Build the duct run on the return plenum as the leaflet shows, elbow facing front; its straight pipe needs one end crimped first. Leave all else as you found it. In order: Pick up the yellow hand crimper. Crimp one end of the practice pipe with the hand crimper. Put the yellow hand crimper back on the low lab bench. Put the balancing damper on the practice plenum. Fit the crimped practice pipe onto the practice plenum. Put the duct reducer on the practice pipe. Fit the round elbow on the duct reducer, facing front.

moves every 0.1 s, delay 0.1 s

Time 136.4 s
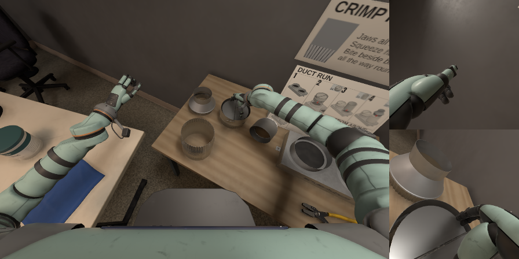C559 R554648371500600500471500596081t513484600i518595601m504595602e600586289 L445597347526559576481580444000t554420567i519433588m504429593e384600243 E500554

R501498500
R501498501
hold
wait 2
R500499499
R500501499
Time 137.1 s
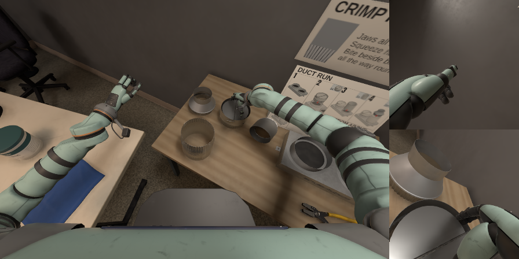C559 R554648372500600500471500596081t513484600i518595601m503596602e600586289 L445597347526559576481580444000t554420567i519433588m504429593e384601243 E500554

R500502499
R500502499
R500502499
R500502499
R500502499
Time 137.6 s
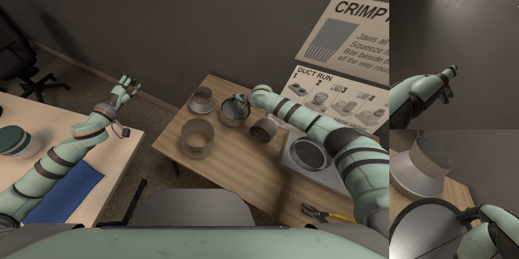C559 R554650372500600500471500596081t513484600i518595601m503596602e599587289 L445597347526559576481580444000t554420567i519433588m504429593e384600243 E500554

R500498499
R500498499
hold
hold
hold
hold
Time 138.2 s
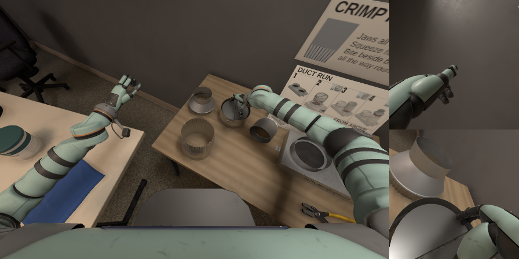C559 R554650372500600500471500596081t513484600i518595601m503596602e599587289 L445597347526559576481580444000t554420567i519433588m504429593e384601243 E500554

hold
R500499498t500497498i500503498m500503498
R499499497499499500500t500498499i500502499m500502499
R500500498t500494497i500505496m500506496
R500500499t500497498i500503498m500502498
R500501499t498494496i500506495m500506495
R500501499t499498498i500503498m500502498
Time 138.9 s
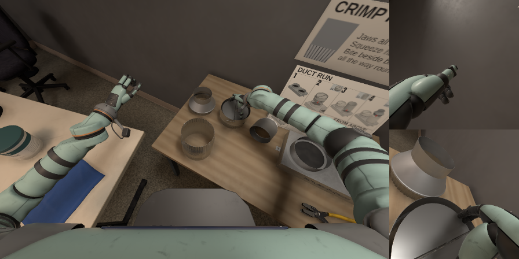C559 R554651371500600499471501596081t513479598i518599598m503601599e599587289 L445597347526559576481580444000t554420567i519433588m504429593e384600243 E500554

R500501499t501494496i500507495m500507496
R500501499t501497498i500503498m500503499
R501501499t501494494i500507494m500507494
R501501499m500506495
Rt500496496m500507494
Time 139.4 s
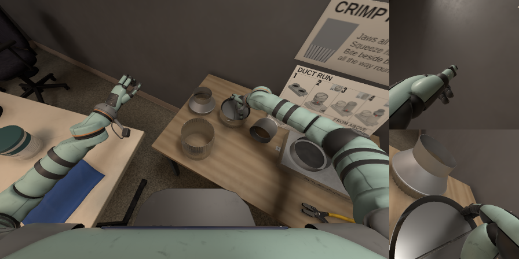C559 R554652371500600499470501596081t513473593i518606593m504606595e598588289 L445597347526559576481581444000t554420567i519433588m504429593e384600243 E500554

Rt500495495m500507495
Rt500494494m500507495
Rt500493493i499502498m499508495
Rt501491492i499503498m499508495
Rm499509495
Rt502490491m500510495
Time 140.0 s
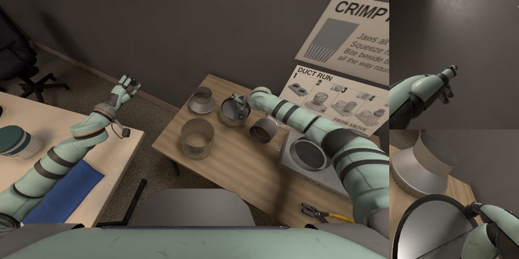C559 R554653371500600499470501596081t512474592i518609590m503607592e598588289 L445597346526559576481580444000t554420567i519433588m504429593e384600243 E500554

Rt502489491
R500496499t502488490i500503498m500511495
R500491499t503487489m500511494
R500485499t502486488i500504497m500512493
R500480499t502485487
R500476499t502485486m500513492
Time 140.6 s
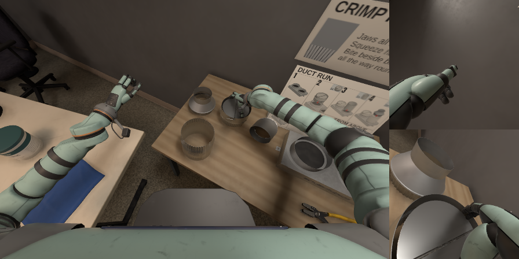C559 R554649371500600499471501596081t513474592i518609591m504607592e599587289 L445597346526559576481580444000t554420567i519433588m504429593e384600243 E500554

R500474499t502484485m500514492
R500480499t502484484i500505496m500515491
R500489499t502483483i500506496
Rt502482482i500506495m499516490
R500498499t502482481m499517489
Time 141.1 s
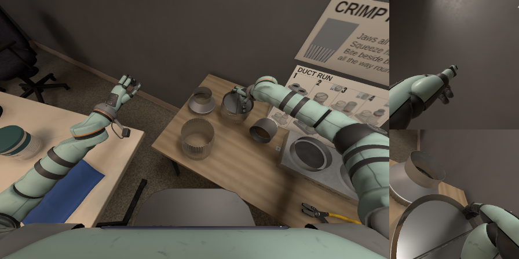C559 R554640371500600499471501596081t513473592i518608591m504607593e602582289 L445597346526559576481580444000t554420567i519433588m504429593e384601243 E500554

Rt502481480
R500488499t503481479i500507495m499518488
R500470498t503480478i500507494m499519487
R501457498t504480477
R500454498t505480476i501508493m499520486
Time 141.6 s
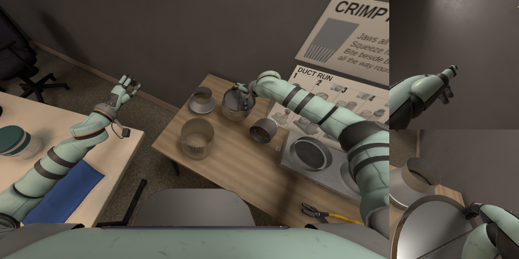C559 R554632371500600500471500596081t512473592i518608591m504607593e604580289 L445597346526559576481580444000t554420567i519433588m504429593e384600243 E500554

R500454497t505479476m499521486
R500453498t505479475m499521485
R500453498t504479474i501509493m499522484
R500454496
R501457491t505478473i501510493m499523483
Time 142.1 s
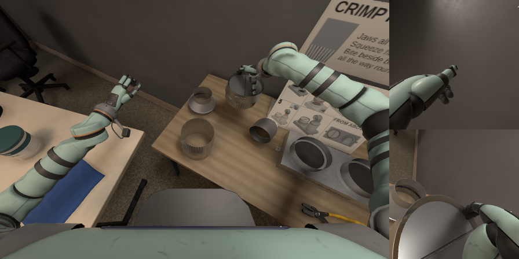C559 R554608370500600500471500596081t508473591i518608590m504607593e608568291 L445597346526559576481580444000t554420567i519433588m504429593e384600243 E500554

R501463482
R501473472i501510492m499523482
R502487462
R502496466t510477472i502511490m499523481
R501498482
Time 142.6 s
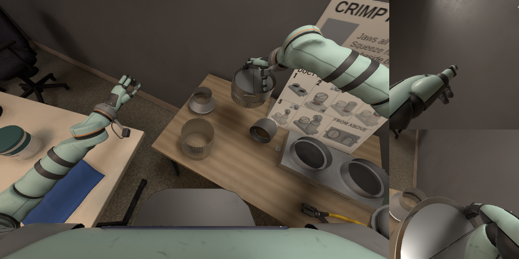C559 R555595357500600500471500596081t504474591i517608591m503608592e616559286 L445597346526559576481581444000t554420567i519433588m504429593e384601243 E500554

Rm500524480
Rt512476472i502511490
Rm500524480
Ri502511490
Rt512476471m500524479 B499499495
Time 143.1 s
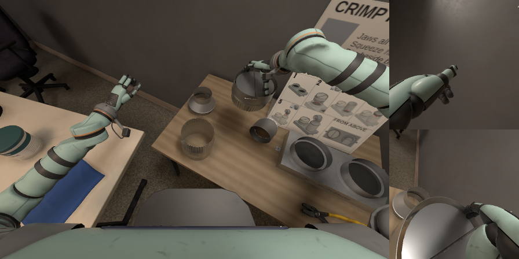C559 R555595355500600499471501596081t503474592i517609590m503609592e618558284 L445597347526559576481580444000t554420567i519433588m504429593e384600243 E500554

Ri502512490 B496498484
Rt512475471i503512490 B491497470
Rm500524479 B488496457
B485495446
Rt512474470 B482494437
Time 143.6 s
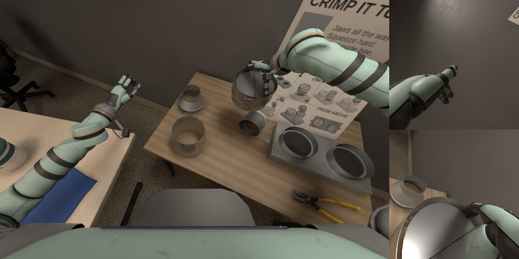C559 R555595354500600499471501596081t503476593i518610590m504610591e617558287 L445597346526559576481580444000t554420567i519433588m504429593e384600240 E500554

B480493431
B480493428
Rt512474470m499524479 B480494428
Ri503511489 B481494431
B482494438
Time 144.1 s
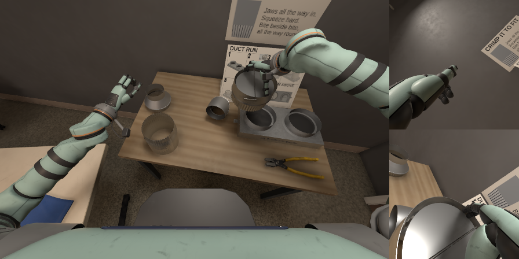C559 R555595355500600499471501596081t503476593i518610590m504610591e615558288 L445597346525559576481580444000t554420567i519433588m504429593e383601241 E500554

B485495447
Rt512474470 B488496457
B492497470
Rm498523479 B496498485
Rt512474469
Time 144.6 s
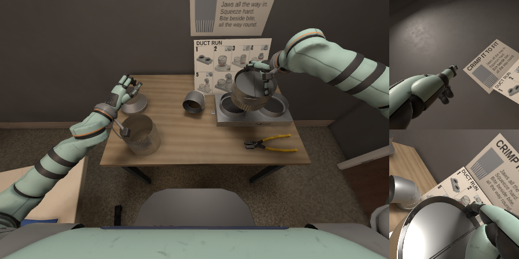C559 R555595355500600500471500596081t502476593i518610589m504610591e617558286 L445597347525559576481581444000t554420567i519433588m504429593e383601243 E500554

Rt512474469
Rt513474469
hold
Rt514473470m498523479
Ri503510491
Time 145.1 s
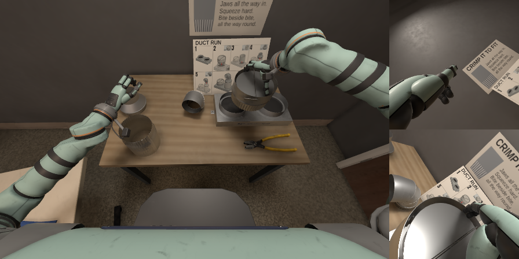C559 R555595355500600499471501596081t500476592i517610589m503611591e618558284 L445597346526559576481580444000t554420567i519433588m504429593e384600243 E500554

hold
Rt512474469
hold
Rt512473469
R500498498t514473469
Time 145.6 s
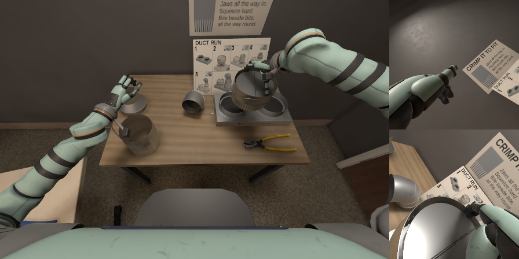C559 R555595355500600499471501596081t500476592i517610589m503611591e618558284 L445597347526559576481580444000t554420567i519433588m504429593e384600243 E500554

Rt514473469i504510491
R499507509501498500500t513473469
R498521524501495501500
R498531533502493502500i504510492
R498533535502492502500t512473469
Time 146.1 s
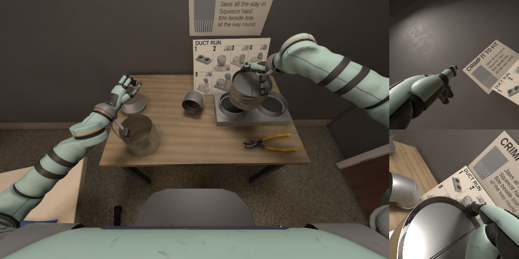C559 R554602362499600500466500594081t502476593i517610589m503610591e615562287 L445597347526559576481580444000t554420567i519433588m504429593e384601243 E500554

R498533534503493502500t513473469
R497531532503493502500
R498529524503495501500
R499525513502497500500t512473469
R500517504
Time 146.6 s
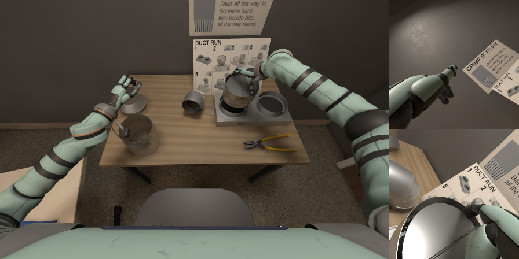C559 R553620378496600502455496589081t502476593i517610590m503610591e604574293 L445597346526559576481580444000t554420567i519433588m504429593e384600242 E500554

Rt512473469i505510491
hold
Rt512473469
R500498499
R500500499t512473469
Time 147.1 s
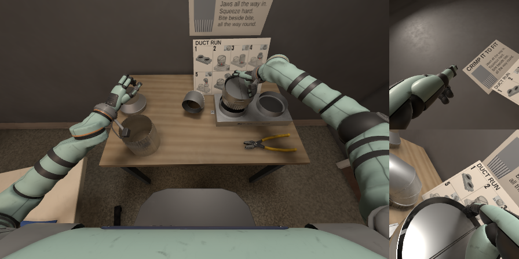C559 R553623379496600503454495589081t502476593i518610590m504610591e602576293 L445597346526559576481580444000t554420567i519433588m504429593e384600243 E500554

R499501499i505510490
R499502499t512473469
R499503499
R499503499t512473469
R499503499
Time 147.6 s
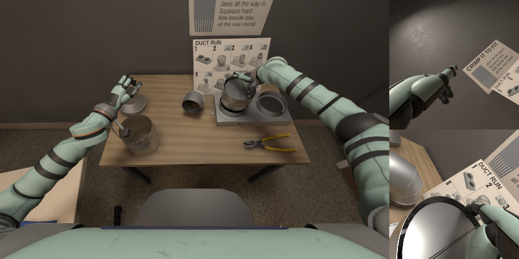C559 R552626379496600503454496589081t502476593i518610589m504610591e601577293 L445597346526559576481580444000t554420567i519433588m504429593e384600243 E500554

R499503499t512473469
R499503498i504510492
R500503498
R500503499t512473469i503509492
R500502499m497523479
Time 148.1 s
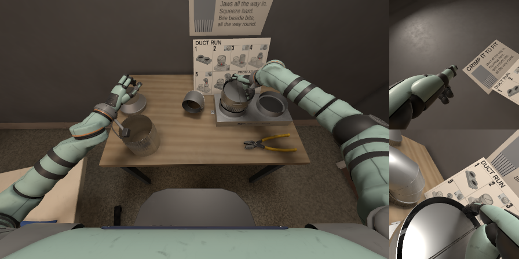C559 R552629379496600503454495589081t502476593i518610590m504610591e600578293 L445597346526559576481580444000t554420567i519433588m504429593e384600243 E500554

R501502497
R501503496t512474469
R500502497
R500502498
R500502499499500499500t513473469m498523480
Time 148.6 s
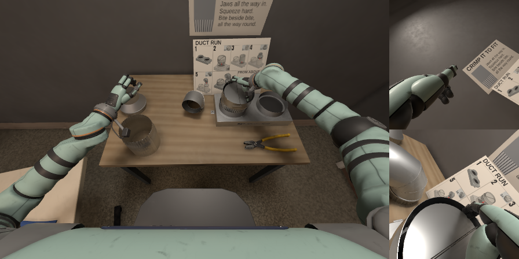C559 R552631378496600503454495589081t501476593i518610589m503611591e600580293 L445597346526559576481580444000t554420567i519433588m504429593e384600243 E500554

R499502500497500499500t514473469i503509492
R499502501496500498500t514473469
R498503502496500498500t514473469
R499502502496500498500t514473469
R499501501497500498500i503509493
